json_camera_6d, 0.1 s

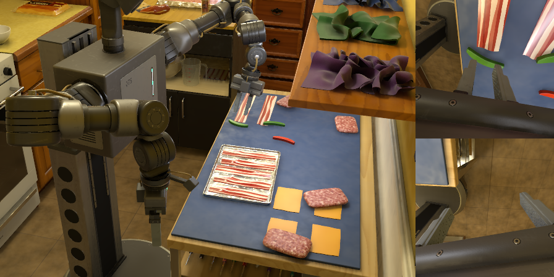R -120 206 1225, -1 86 51, 3 51 -86, 110. L 122 -103 1853, -23 92 32, 92 31 -24, 27. Base. Camera 916, 1 -86 -51
{"right": {"position": [-0.120, 0.206, 1.225], "rotation": [1.000, -0.007, 0.030, 0.030, 0.509, -0.860], "gripper": 0.110}, "left": {"position": [0.122, -0.103, 1.853], "rotation": [0.325, -0.240, 0.915, 0.918, 0.312, -0.244], "gripper": 0.027}, "base": [0.000, 0.000, 0.000]}

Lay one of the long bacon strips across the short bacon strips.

{"right": {"position": [-0.120, 0.207, 1.225], "rotation": [1.000, -0.007, 0.031, 0.030, 0.508, -0.861], "gripper": 0.110}, "left": {"position": [0.126, -0.116, 1.877], "rotation": [0.244, -0.257, 0.935, 0.963, 0.175, -0.203], "gripper": 0.027}, "base": [0.000, 0.000, 0.000]}
